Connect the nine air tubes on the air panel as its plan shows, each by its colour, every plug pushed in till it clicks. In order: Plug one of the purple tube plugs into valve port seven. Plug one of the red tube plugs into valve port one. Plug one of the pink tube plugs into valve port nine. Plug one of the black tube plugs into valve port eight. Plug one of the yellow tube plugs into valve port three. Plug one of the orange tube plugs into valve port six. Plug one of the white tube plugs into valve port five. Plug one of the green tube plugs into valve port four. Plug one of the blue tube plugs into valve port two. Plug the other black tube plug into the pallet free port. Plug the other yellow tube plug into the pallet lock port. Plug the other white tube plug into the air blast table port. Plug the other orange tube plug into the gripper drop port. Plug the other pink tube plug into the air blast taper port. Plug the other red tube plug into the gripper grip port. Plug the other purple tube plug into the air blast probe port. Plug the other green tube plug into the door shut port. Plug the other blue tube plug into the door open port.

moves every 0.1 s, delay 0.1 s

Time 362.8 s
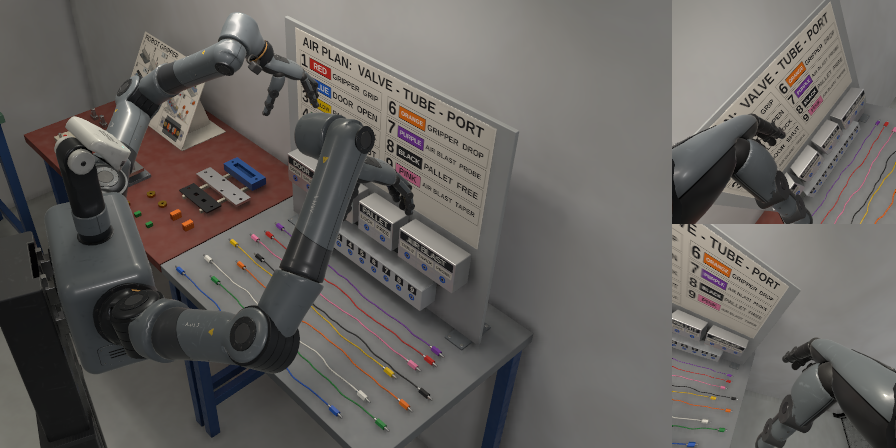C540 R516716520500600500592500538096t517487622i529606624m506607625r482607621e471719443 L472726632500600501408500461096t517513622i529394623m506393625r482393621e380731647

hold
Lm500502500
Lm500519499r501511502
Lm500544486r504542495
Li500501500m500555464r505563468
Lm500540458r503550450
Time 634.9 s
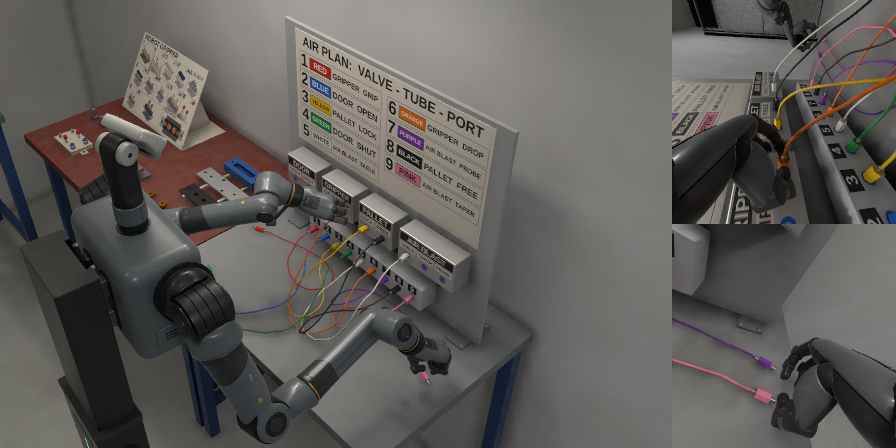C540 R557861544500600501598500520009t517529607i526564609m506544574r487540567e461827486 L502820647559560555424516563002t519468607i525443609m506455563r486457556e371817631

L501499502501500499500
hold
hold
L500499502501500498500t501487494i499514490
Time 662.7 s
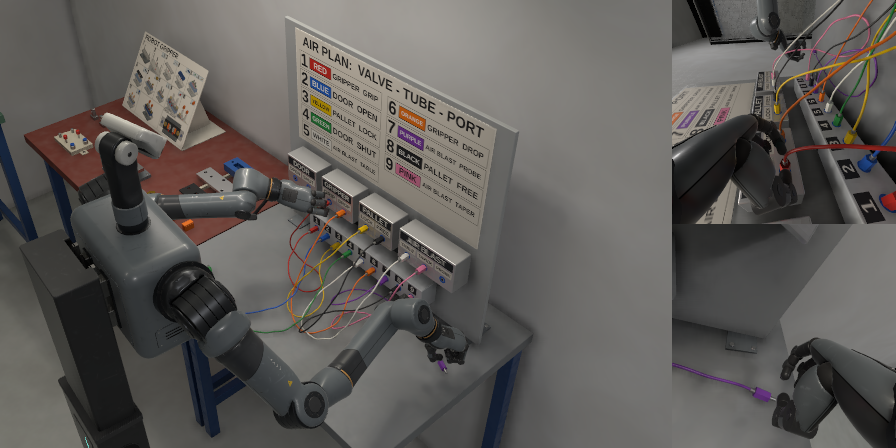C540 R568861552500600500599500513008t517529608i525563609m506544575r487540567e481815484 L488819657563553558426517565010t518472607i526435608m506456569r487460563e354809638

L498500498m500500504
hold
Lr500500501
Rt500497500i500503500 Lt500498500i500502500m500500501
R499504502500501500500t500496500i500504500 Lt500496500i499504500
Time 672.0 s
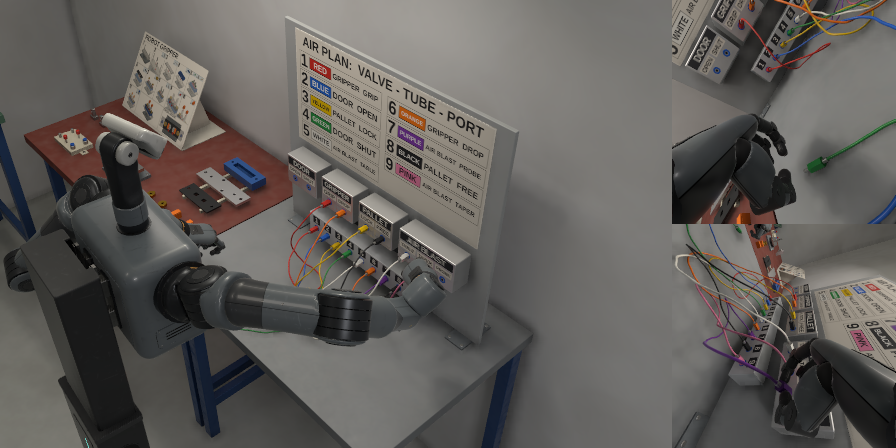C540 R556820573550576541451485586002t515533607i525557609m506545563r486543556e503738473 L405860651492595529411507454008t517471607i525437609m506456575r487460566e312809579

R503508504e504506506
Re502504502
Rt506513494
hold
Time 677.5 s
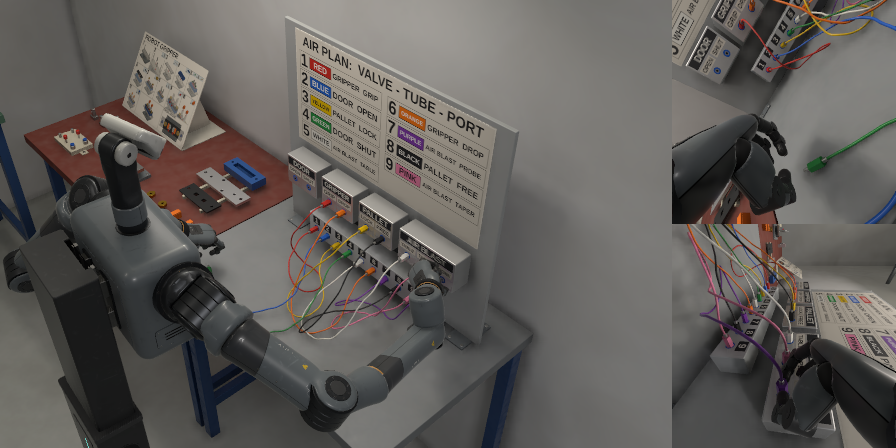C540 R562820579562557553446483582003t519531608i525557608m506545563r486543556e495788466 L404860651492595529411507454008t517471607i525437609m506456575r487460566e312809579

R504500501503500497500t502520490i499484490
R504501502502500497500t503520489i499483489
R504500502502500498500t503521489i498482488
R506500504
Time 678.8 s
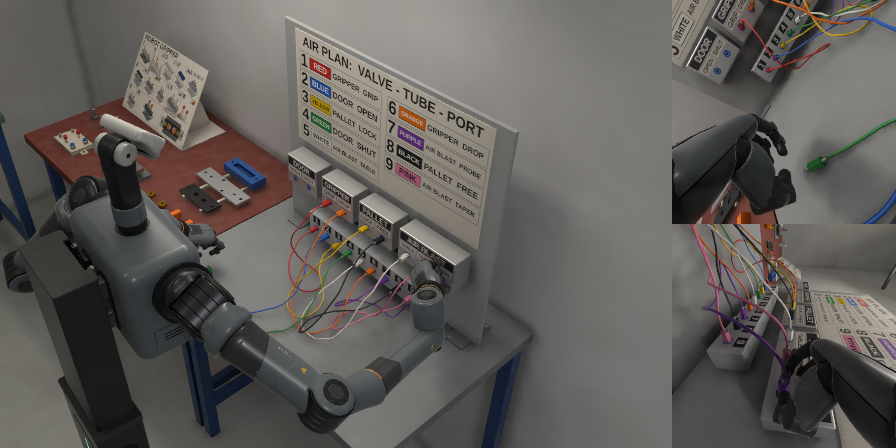C540 R563820580564553556444482581002t517532607i525556608m506545563r486543556e494791468 L404860651492595529411507454008t517471607i525437609m506456575r487460566e312809579

hold
R503500502t502514494i499488493
Rt501503499i500497499
R502500501t500499500i500501500
Rt500498500
R499501499t500498500i500502500
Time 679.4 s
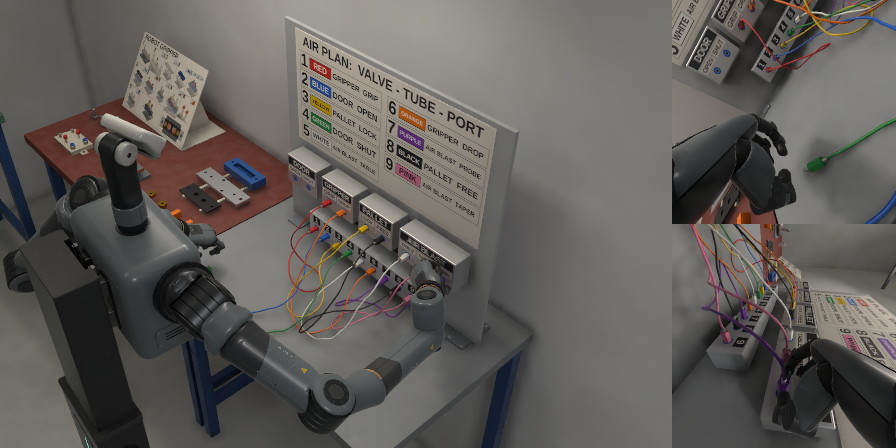C540 R563820580564553556444482581004t518531607i525557608m506545563r486543556e494791467 L404860651492595529411507454008t517471607i525437609m506456575r487460566e312809579

R495501496t500498500i500503500
R492500492t500496500i500504500
R491499490
R491499489t500499500i500504500m500499503r500499502
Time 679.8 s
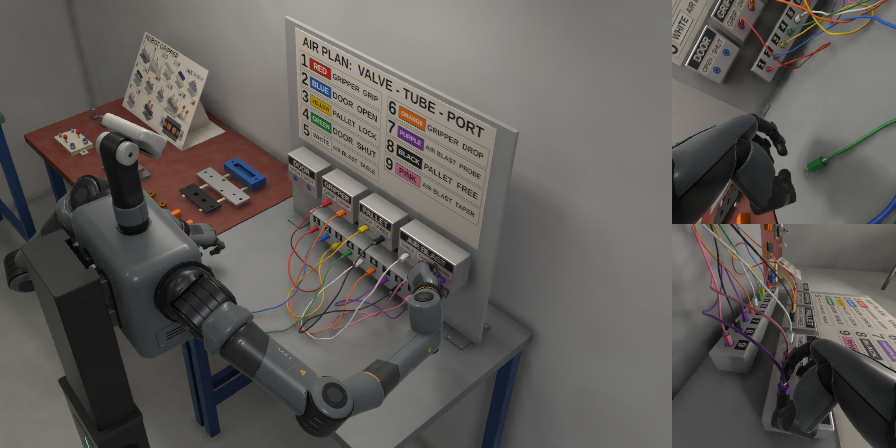C540 R561820577564553556444482581010t517527607i525561609m506545563r486543556e493791464 L405860651492595529411507454008t517471607i525437609m506456575r487460566e312809579

R492500491t500502500m500500506r500498506
R495500496m500500506r500497507
R498501499m500500506r500499506
Rm500500505r500500504
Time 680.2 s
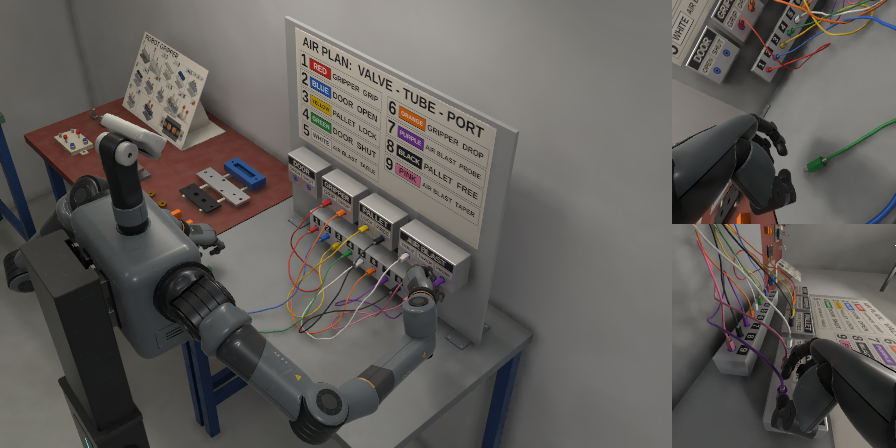C540 R558820575564553556444482581010t517528607i526564609m506544569r487540563e491790461 L405860651492595529411507454008t517471607i525437609m506456575r487460566e312809579

Rm500500504r500500503
Rt500502500i500498500m500500503 L500500500499500500500t500503500i500497500
Rt500504500i500496500 L500503498496500499500i500496500
Rt500504500i500496500 L501507497492500498500t500503500
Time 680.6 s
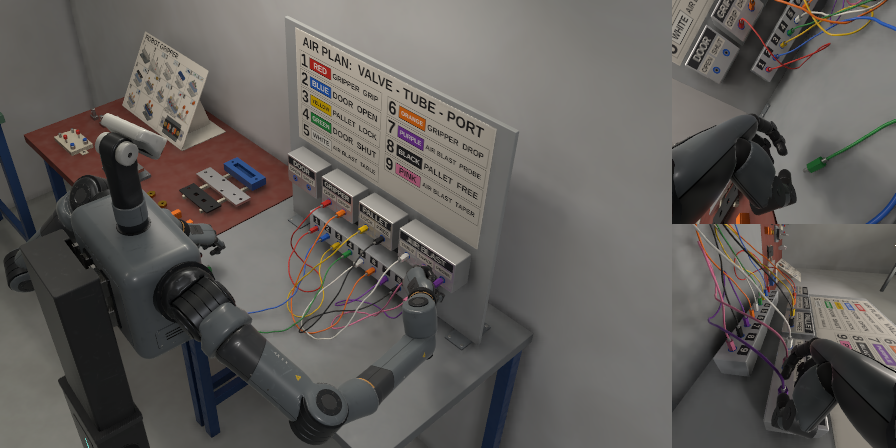C540 R558820575564553556444482581008t517529608i525563609m506544575r487540566e491790461 L405860651492596528411506454010t517473607i526435609m506456575r487460566e312809579

R499500501i500495500 L501513494486501497500
Rt500502500i500496500 L501518493481501495500
Rt500502500i500497500 L501519494484501496500
R500500501t500503500 L500518496490500497500
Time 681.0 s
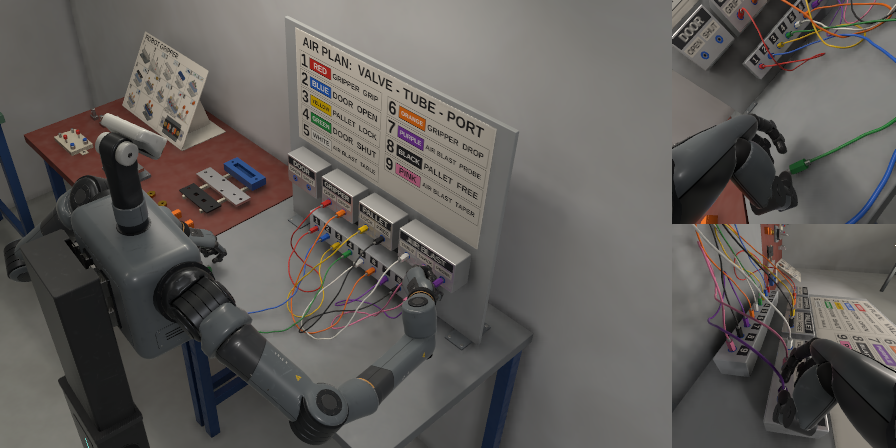C540 R558820575564553556444482581001t517533608i525558609m506544575r487540566e491790461 L405867648498600506411501454013t517475607i526433609m506456575r487460566e311807586

R502500502t500500499i500499500 L500515497495500498500
R504500503t501505497i500494497m500500498r500500498 L500513499
R506501506t500500499i500499500m500500499r500500501 L500510500
R507501507t501505499i500497499m500500499r500500499 L500507500
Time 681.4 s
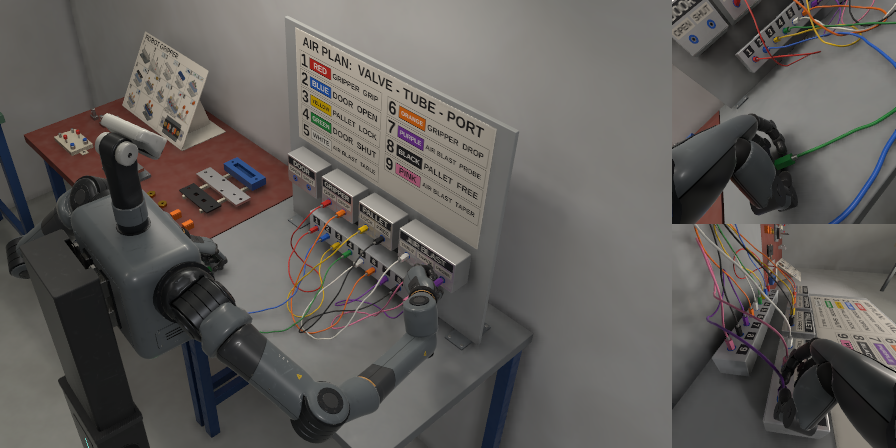C540 R559820576564553556444482581000t518536605i525554608m506544574r487540566e492791463 L406873647500600500411500455013t517475607i526433609m506456575r487460566e311807589

R509501508t500506499i500495497m500500497r500500497
R510502509t500508499i499493496r500500497
R510502509i499492496m500500497r500500497
R507502508m500500497r500500497
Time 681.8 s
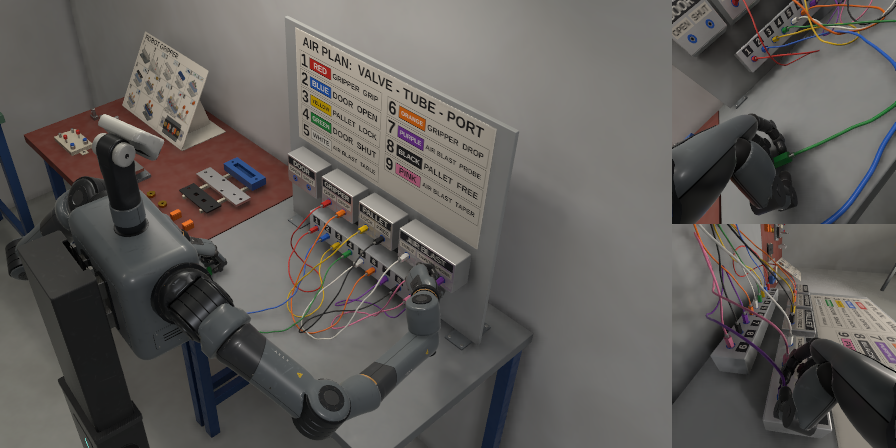C540 R560820577564553556444482581000t519536605i525555608m506544571r487540563e493791465 L405874646500600500411500455013t517474607i526433608m506456575r487460566e311808588

Rt500509498m500500497 Li500500501
Rm500500497r500500497 Lt501501501
Rm500500497 L501502503
Rt500507499i500493497m500500497r500501497e499509508 L501503503
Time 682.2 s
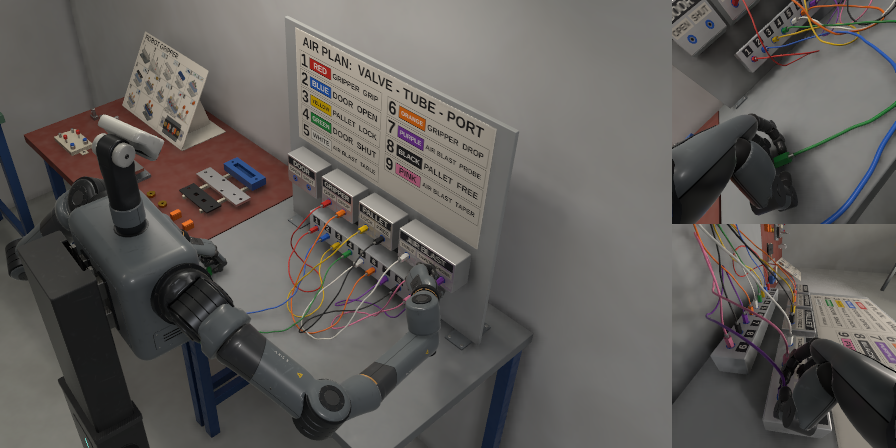C540 R560820577564553556444482581000t519536605i525555608m506544567r487540560e493791465 L405874646500600500411501455013t517475607i526433609m506456575r487460566e311808589

Rt500506499i500494497m500500497e495518511
Rt500505500i500495498m500501498e493523514
Ri500496498m500501498r500501499e491526517
Rt499504501e490527519 L502503503t499500501
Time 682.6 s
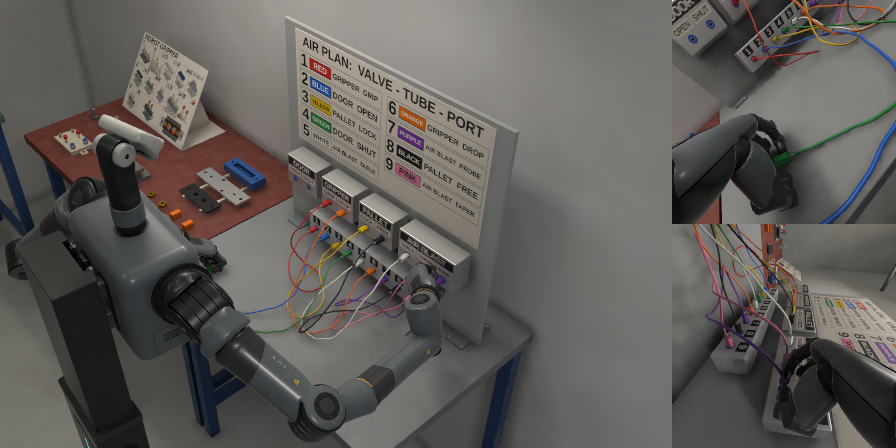C540 R560820577564553556444482581000t519536605i525555607m506545564r487541557e490797467 L405874646500600500411501455013t518475607i526433609m506456575r487460566e311807588

R507503508i500497499r500502499e489527522
R507503507e488526524
Rt499503501e487525527 L502503503
Re487524531 Lt499501501
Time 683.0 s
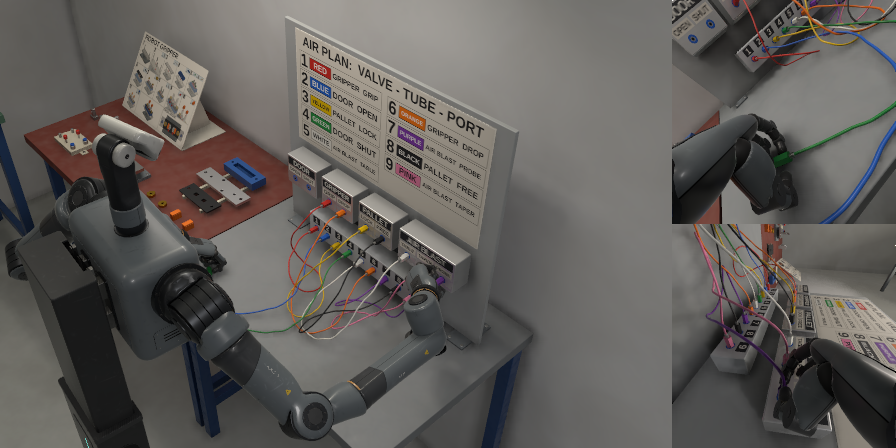C540 R560820577564552556444482581000t519536604i525555607m506545563r486543556e485809474 L405874646500600500411500455013t518474608i526433609m506456575r487460566e311808588

Re486522534
Re486519536
Re487516536 Lt500498501i500502500
R506504507t499501502i500499500m500499502r500499502e492509525 Lt500495500i500505500
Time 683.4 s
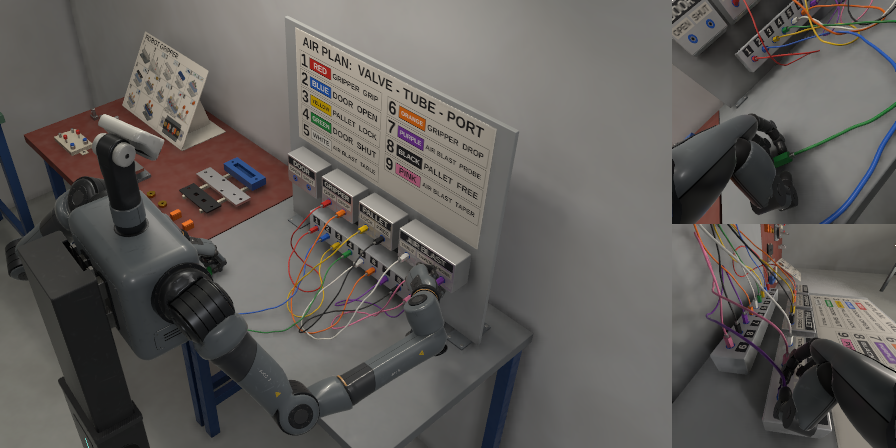C540 R561820577564552556444482581000t519536604i525555607m506545563r486543556e478818486 L405874646500600500411500455013t518474608i526433609m506456575r487460566e311807588

R505503506t499497503i501505501m500500506r500497506e498503511 Li500505500
R503502505t499494503i501509502m500498508r500499507 Li500505500
R500501502499500501500t498493503i501509502m500499508r500499508 Li500505500
R497497499498500503500t498492504i501507502m500500506 Lt500499500i500505500
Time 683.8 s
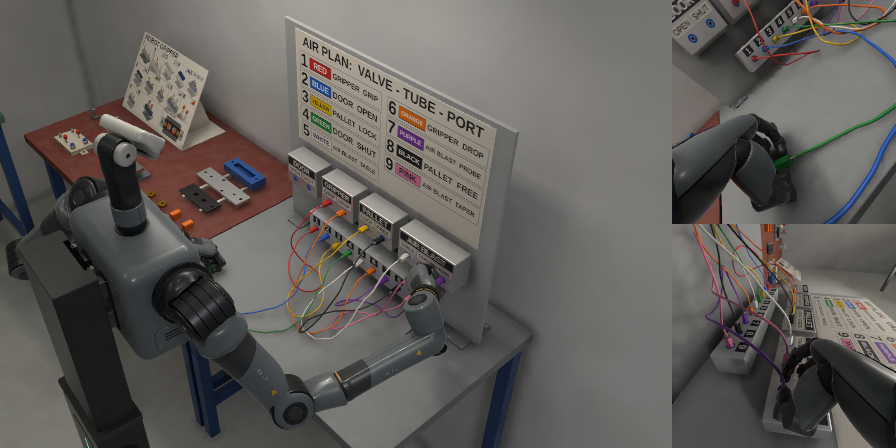C540 R560820577564552556444482581002t519534605i525561608m506543570r487541562e475821491 L405874647500600500411500454005t518470607i525439609m506456575r487460566e311808588

R494492495497501504500t498493503i500502500r500499503 Lt500503500i500501500
R488484488495503506500 L500503500t500500499i500501499m500500499
R482479482493505510500t500501500 Lt500497499i500502498m500500497r500500497
R477474481491509514500 Li500502499
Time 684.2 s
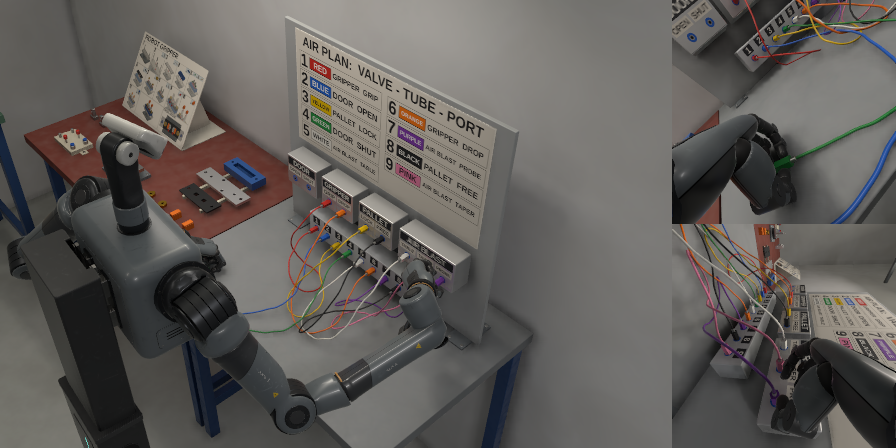C540 R556815574561560551448482584011t517526608i526564609m506544575r487540567e475820487 L406874647500600500411500454005t518471607i525442608m506456574r487460566e311808588

R474471483490512516500e509489482 Lt500496499i500503499m500500497r500500497
R482481489493509511500e507492491 Lm500500497r500500497e496494510
R494493497497503505500 Le490485522
Lt501496500i500504500m500500497r500500497e489480528
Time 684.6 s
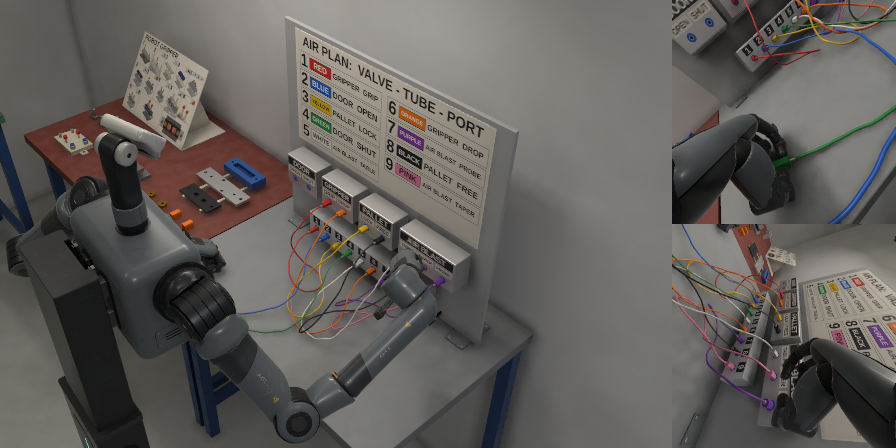C540 R547806567555576535463484592009t517529608i526564609m506544575r487540567e478816480 L406874647500600500411500455003t517469606i525442608m506456570r487460561e309805593

R501501502 L499502500e491479528
Lt501497500m500500497r500499497e493479528
L498503500499500501500e495479527
Lm500500497r500499498e498481526
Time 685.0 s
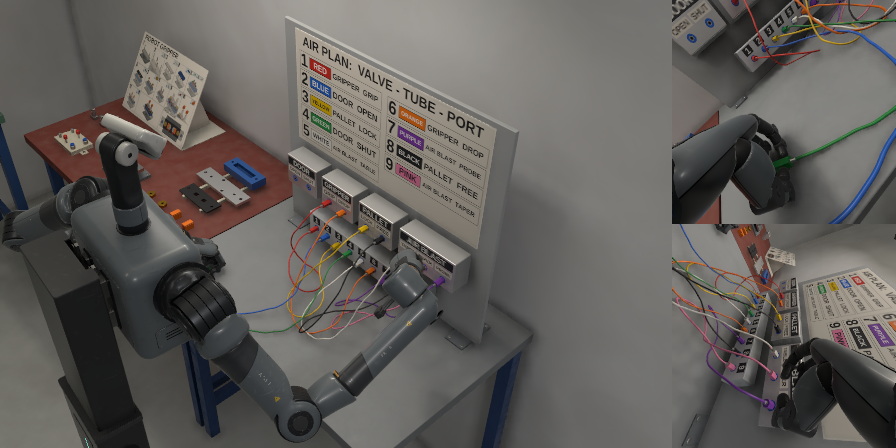C540 R547806567555576535463484592009t517529608i526564609m506544575r487540567e478816480 L406874647500600500411500455003t517469607i525443608m506456566r487459558e306796605

R492489500497504505500 Le499486518
R480472499493511514500 L498503500500500500500
R474463502491518517500 L499503499506500501500i500503499m500499499r500499499
R475465507492521515500 L499502499514500503500
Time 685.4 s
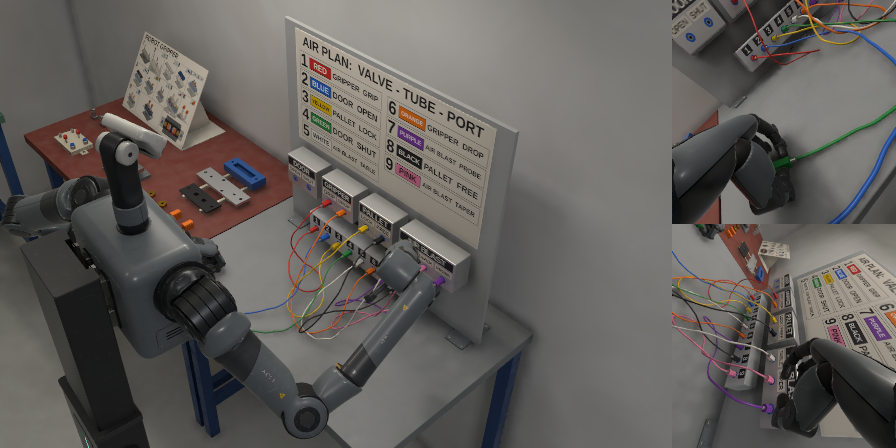C540 R542799567548584524476486596009t517529608i526564609m506544575r487540567e482813480 L406874647500600501411500455003t517469607i525443608m506456564r487458557e306792609

R482474511496522509500e519487515 L499502498520499504500e504527459
R490485514499522502500 L500502498524499505500
R495494513500518498500 L500503498526499505500
R497498509500512497500 L500503498526500505500e515522450
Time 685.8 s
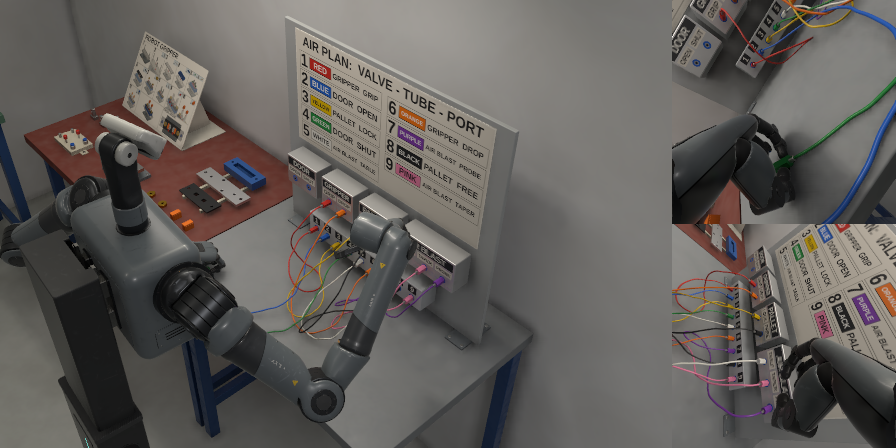C540 R535790571544590505509490599009t517529608i526564609m506544575r487540567e490807485 L406873647494595532411509455004t517469607i525443608m506455564r486458556e307802594

R499499506500507498500 L500504499527500505500t501496499i499504499e517517453
L501504500527499505500e521515455
L500505499523499505500
L500506499517500504500
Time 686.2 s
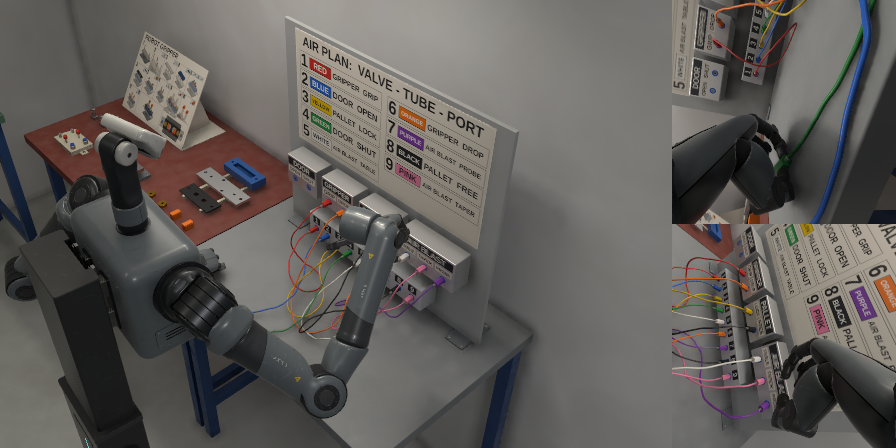C540 R535790573547588501518490598009t517529608i526564609m506544575r487540567e491806486 L405872648486575565411519459003t517469607i525444607m506455564r486458556e314810573

R500501501 L500506500510501502500
hold
L500506501500500501500
hold
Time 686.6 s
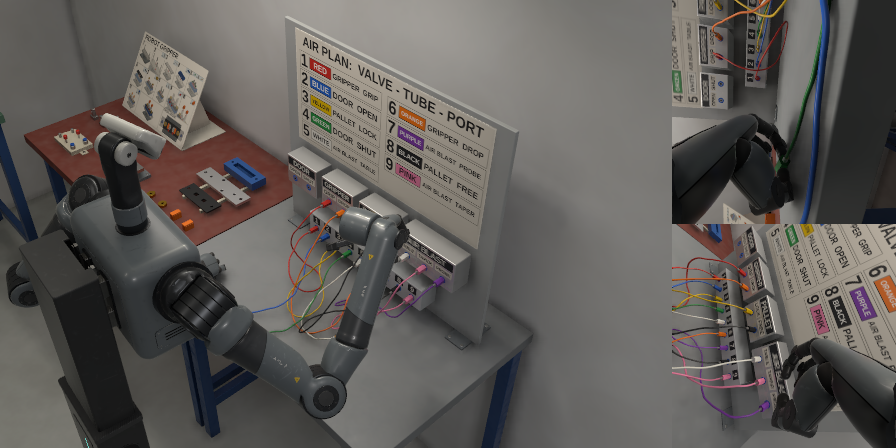C540 R534790572547588501518490598009t517529608i526564609m506544575r487540567e491806486 L405872648485565574410523462003t516469607i525444607m506455564r486458556e316811569

hold
hold
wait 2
R501501503
hold
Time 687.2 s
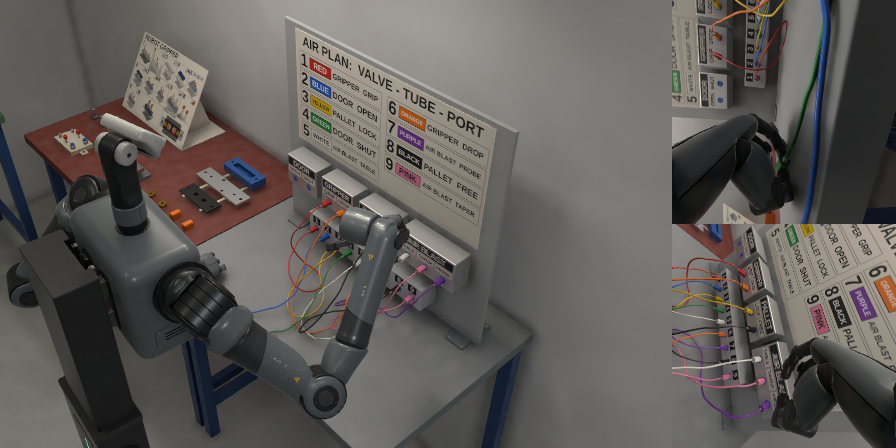C540 R535790572547588501518490598009t517529608i526564609m506544575r487540567e491806486 L406872648485566574410522462003t516469607i525444607m506455564r486458556e317811569

hold
hold
L499502501t503493498
L500498501499500501500t503489496i499507498m500500501r500500501
L504489504498501502500t503486494i499510495
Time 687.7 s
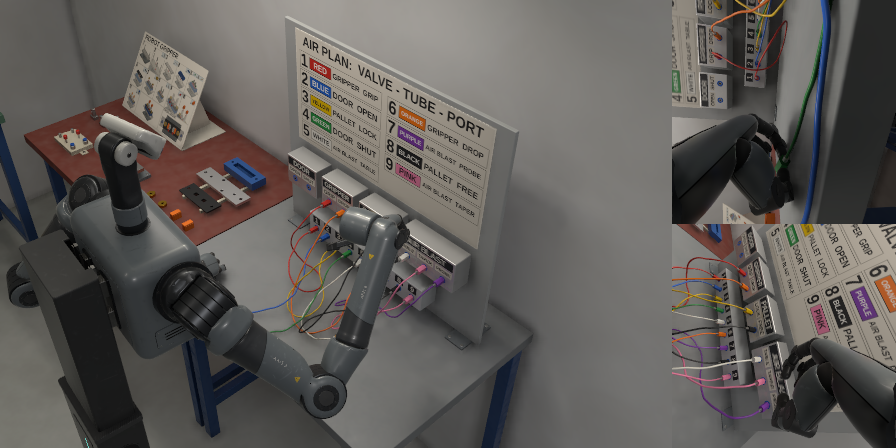C540 R535790573547588501518490598009t517529608i526564609m506544575r487540567e491806486 L405872648485566574410521462002t517468607i525444608m506455564r486458556e317811568

L510478507498502503500i499511494
L521471512498505502500t503486494i499513493m500500499
L532468518498507502500t504486494r500500499
L540468523499509501500
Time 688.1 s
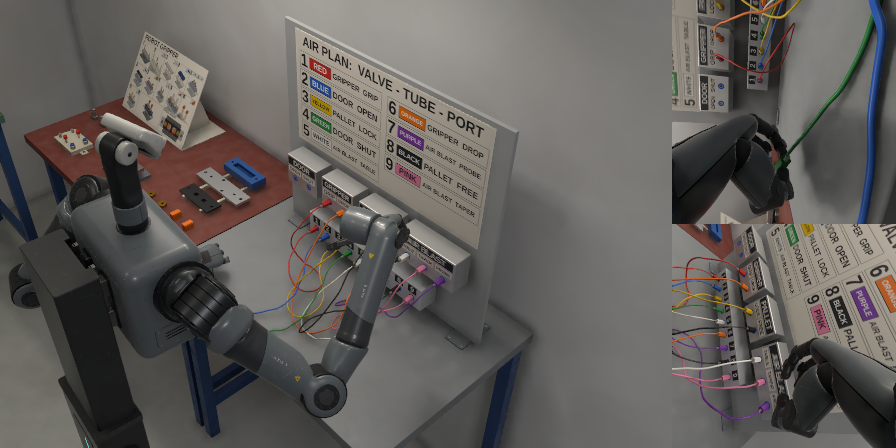C540 R535790573547588501518490598009t517529608i526564609m506544575r487540567e491806486 L412862652486568572407517466001t516467607i525444609m506455564r486458557e319814574

L545470526499511500500e515515557
L547471527499512500500e519511563
L547470526499512500500e523505563
L546467522499514500500
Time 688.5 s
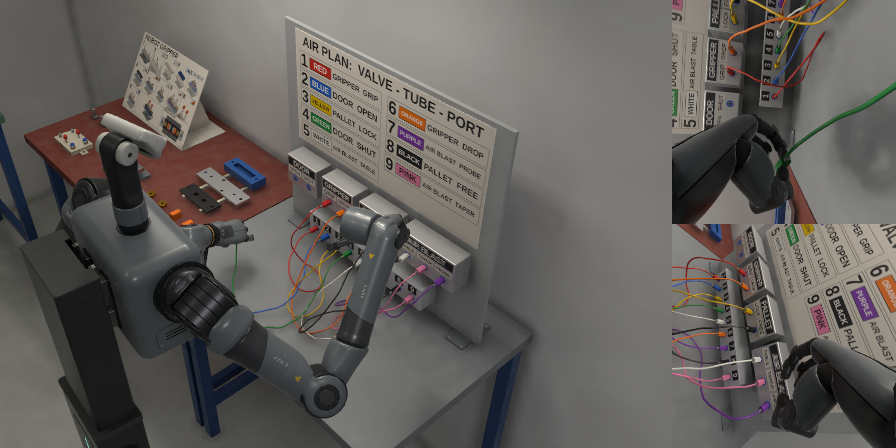C540 R535790573547588501518490598009t517529608i526564609m506544575r487540567e491806487 L430851662496569572403516480001t516467607i525444609m506455564r486458556e325819593

L542463517499518500500
L536459509497523500500
L530455502496527501500
L526453496496530501500
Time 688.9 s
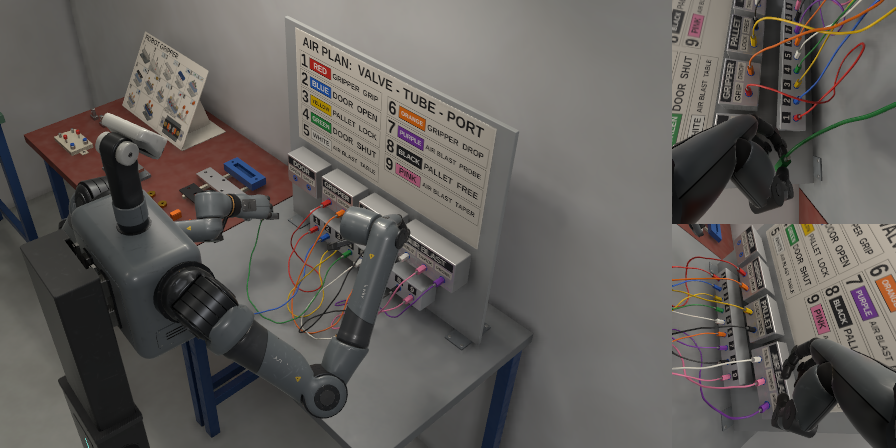C540 R535790573547588501518490598009t517529608i526564609m506544575r487540567e491806486 L451832669518571568402514511001t516467607i525444609m506455564r486458556e332807628

L524454493496531501500
L523463495496527501500
L522474499496522500500
L519491505497515500500
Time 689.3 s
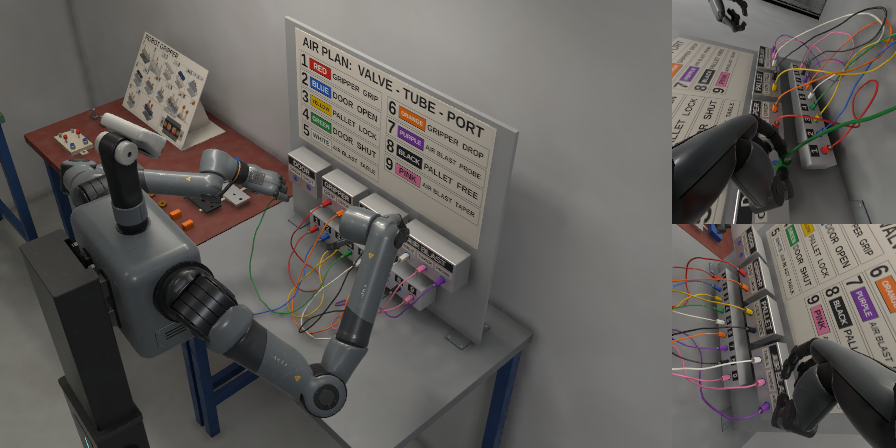C540 R535790573547588501518490598009t517529608i526564609m506544575r487540567e491806487 L461816666540574554412513546001t516467607i525444609m506455564r486458556e333783645

L517506510498508500500
L514517511
L512520510
L508516507
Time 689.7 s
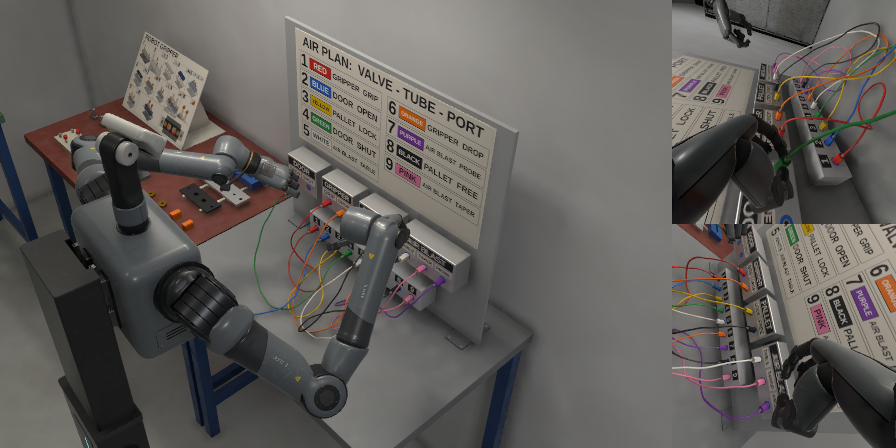C540 R535790573547588501518490598009t517529608i526564609m506544575r487540567e491806486 L469817669547576546420514558001t516467607i525444609m506455564r486458556e340775652

L505509504
hold
hold
hold
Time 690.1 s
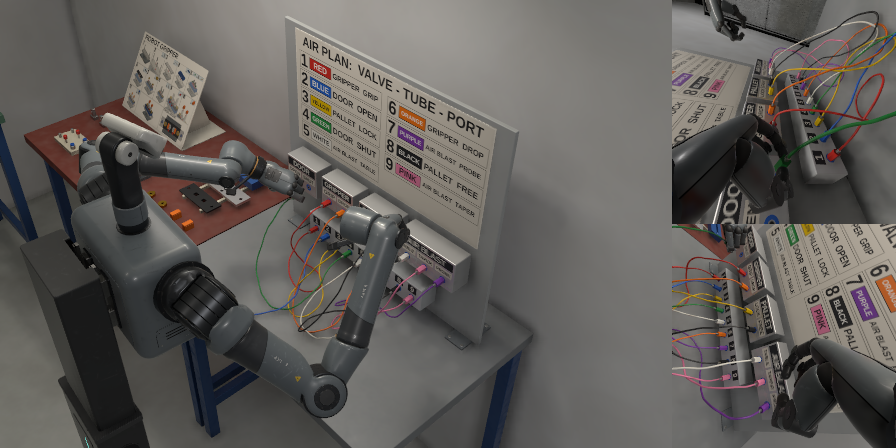C540 R535790573547588501518490598009t517529608i526564609m506544575r487540567e491806487 L472822671547576545420514558001t516467607i525444609m506455564r486458556e343779652

hold
L500500500500501500500t505486494i499513491
hold
L503500502499499501500t505487494
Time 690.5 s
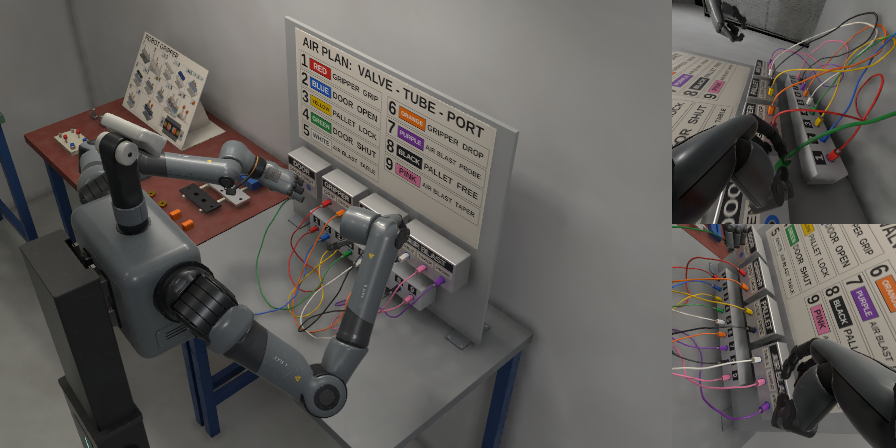C540 R535790573547588501518490598009t517529608i526564609m506544575r487540567e491806487 L472822671547576545421514559001t516467607i525444609m506455564r486458556e343779652

L507499504499498502500
L510498505499498502500t505488495i499512492
L510498505499499502500
L508499505500500501500
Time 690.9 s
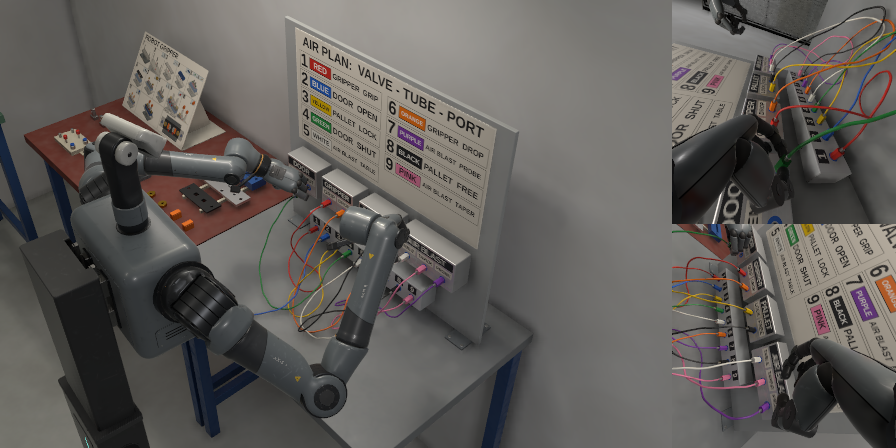C540 R535790573547588501518490598009t517529608i526564609m506544575r487540567e491806487 L475821673544578545419513557001t517467607i525444609m506455564r486458556e347780653

L505498504502500499500t504488495
L502498502503501497500i499512493
L500497501505502494500
L500496501508503491500
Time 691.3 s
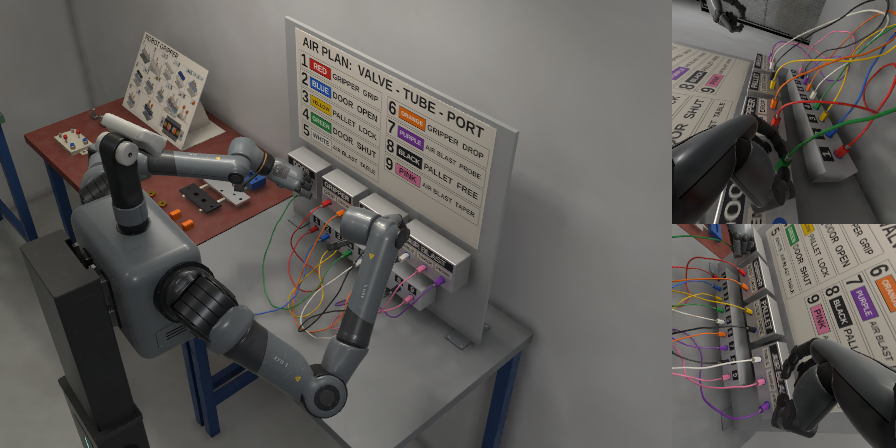C540 R535790573547588501518490598009t517529608i526564609m506544575r487540567e491806486 L477821674547575547420514558001t518468608i525444609m506455564r486458556e349781653

L500497501512503487500
L500498501511503488500
L501500502507502492500
L501499503504501496500
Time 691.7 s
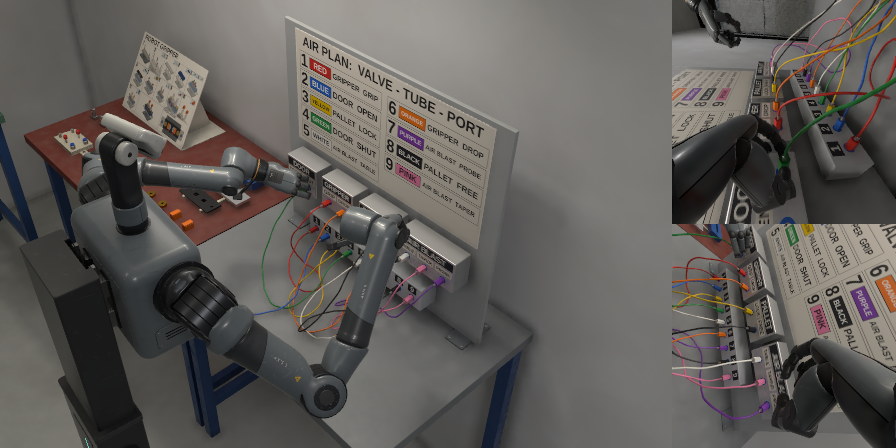C540 R535790573547588501518490598009t517529608i526564609m506544575r487540567e491806486 L477819675559560554425517564002t519468608i525443610m506455564r486458556e345786650

hold
L501499502
hold
hold
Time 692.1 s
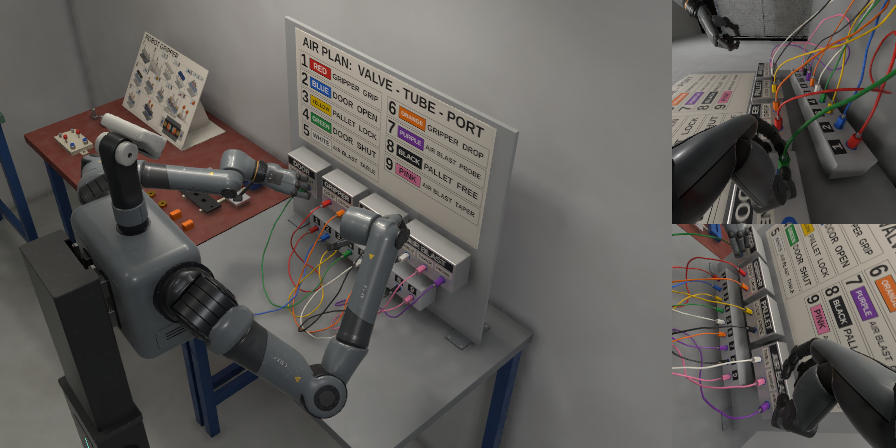C540 R535790573547588501518490598009t517529608i526564609m506544575r487540567e491806486 L477819675561557555426517565002t519468608i525443610m506455564r486458556e344787649

hold
L501499503502500497500t502486493i499514491
L501499504504500496500t503481490i499518487
L503500506503500497500t503480489
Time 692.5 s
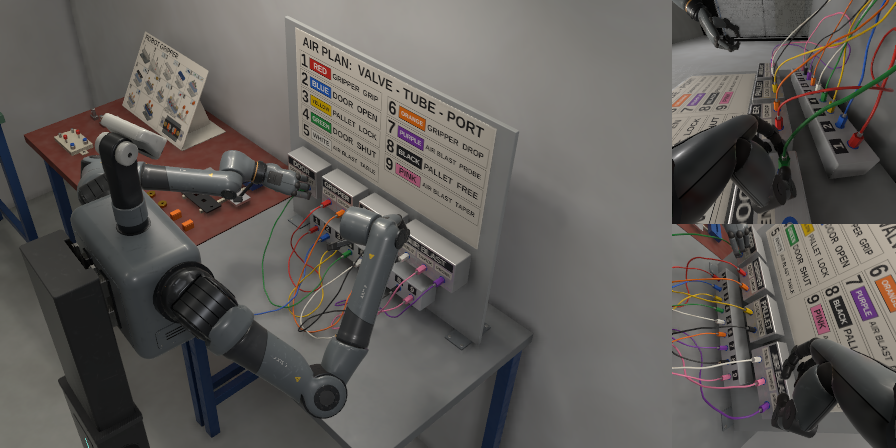C540 R535790573547588501518490598009t517529608i526564609m506544575r487540567e491806487 L477819675563554556426518565002t519468608i525443610m506455564r486458556e344788649

L506500508i499519486
L505500507
hold
L503500505
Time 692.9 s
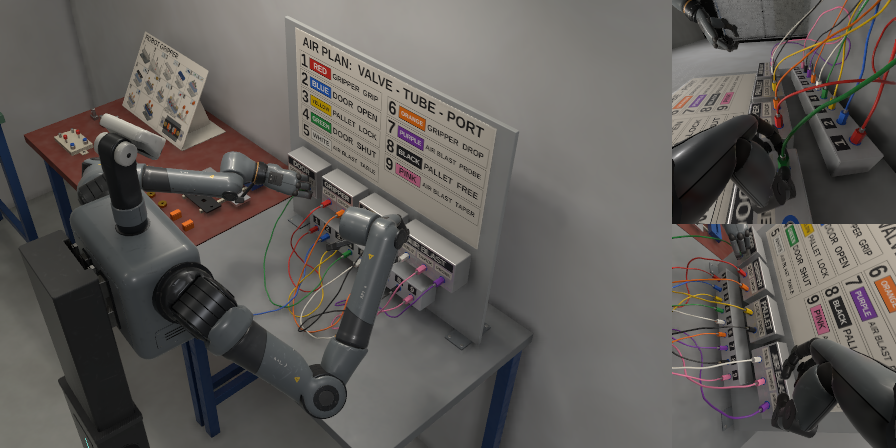C540 R535790573547588501518489598009t517529608i526564609m506544575r487540567e491806487 L478819676564552557427518566002t518468607i525443609m506455564r486458556e344789648

hold
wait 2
L502500504t503482491i499517488
L501500503t501492497i499508496
Lt500501500i500501500
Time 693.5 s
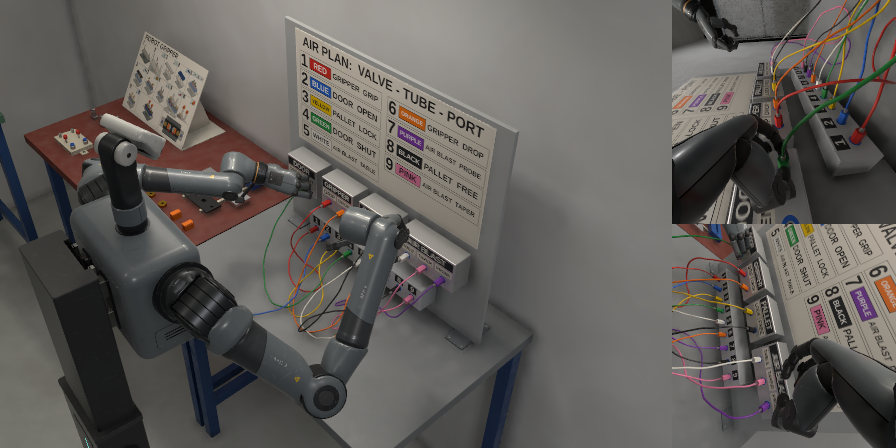C540 R535790573547588501518490598009t517529608i526564609m506544575r487540567e491806487 L479819676564552557427518566002t518468607i525443609m506455564r486458556e345789648

L500500502i500499500
L498500500t500502500i500498500
L495501497t500502500i500498500
L492500494t500504501i500496500
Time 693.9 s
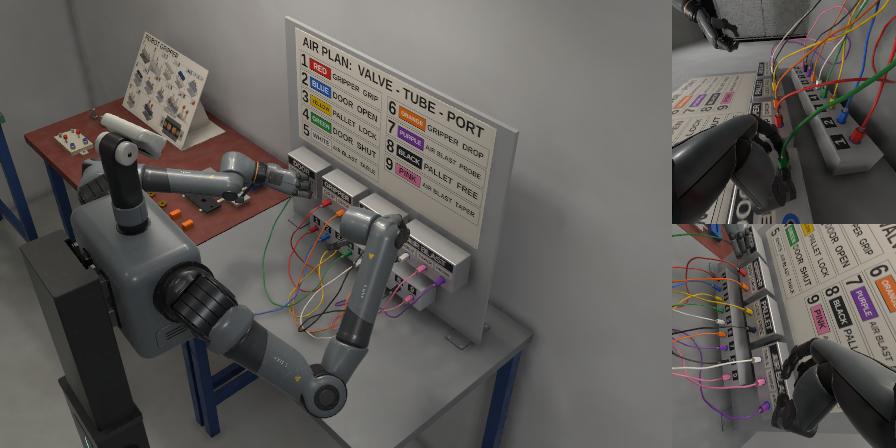C540 R535790573547588501518490598009t517529608i526564609m506544575r487540567e491806486 L478819676564552557427518566005t518470607i525441610m506455564r486458556e343790648

L489500492t500504500i501493499m500501505r500501504
L488499491t499501500i500495499m500502507r500502506
L490499493m500500508r500502508
L495500496m500499506
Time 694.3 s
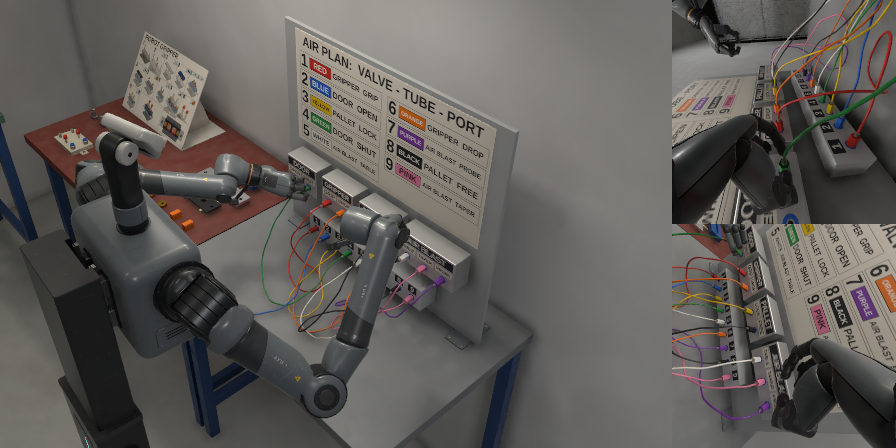C540 R535790573547588501518490598009t517529608i526564609m506544575r487540567e491806487 L473819673563552557427518566010t518473608i526435609m506457569r487459561e339790645

Li500501500m500499504r500500504
hold
Lm500500501
hold
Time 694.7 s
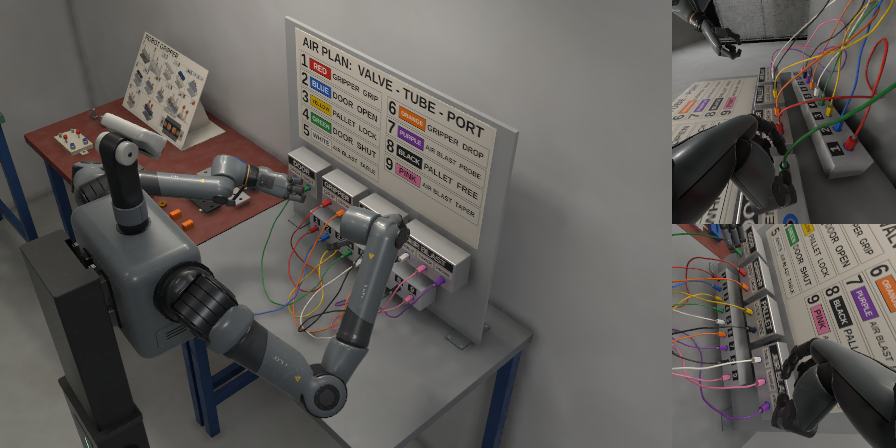C540 R535790573547588501518490598009t517529608i526564609m506544575r487540567e491806487 L473819672563552557427518566010t517472608i526436609m506456574r487460566e338790645

hold
L499500500
L498500500
hold
hold
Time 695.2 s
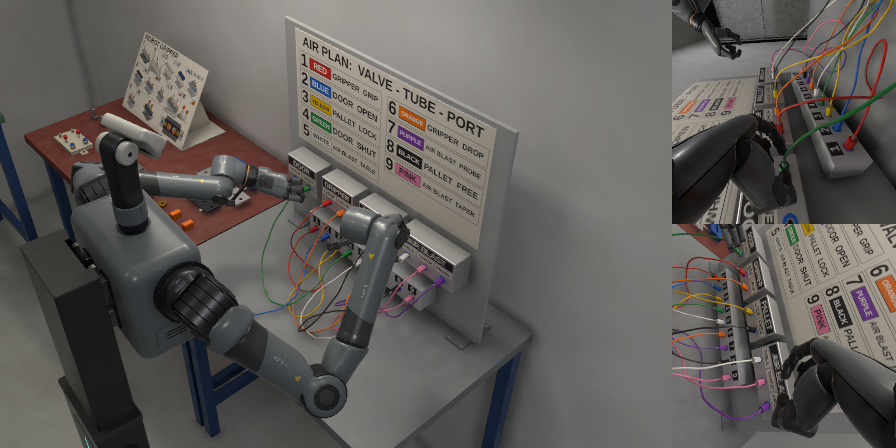C540 R535790573547588501518490598009t517529608i526564609m506544575r487540567e491806486 L472819672563552557427518566010t517472608i526436609m506456574r487460566e338790645

hold
L500500499t500495500i500505500
hold
Li500505500
L500500500i500504500
Lt500499500
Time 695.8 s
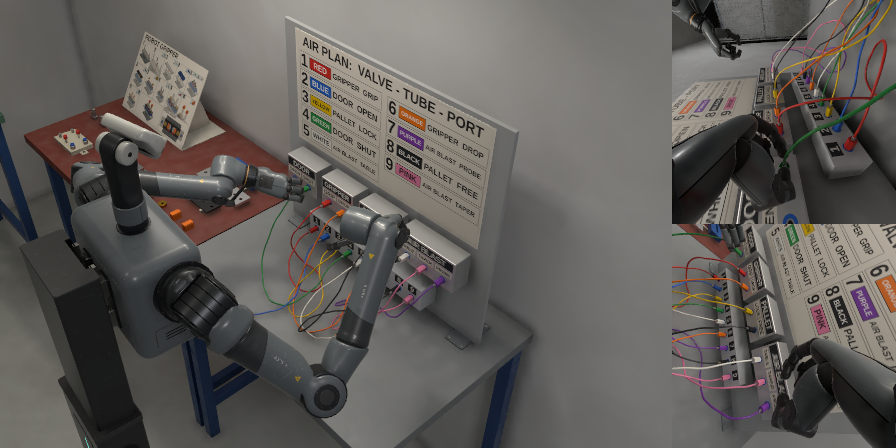C540 R535790573547588501518490598009t517529608i526564609m506544575r487540567e491806486 L472819672563552557427518566002t517468608i525441609m506456574r487460566e338790645

Lt500498500
Lt500501500
Lt500497498i499504498m500500499
Lt500498500i500501500m500500501
Lt500497499i500502499m500500501
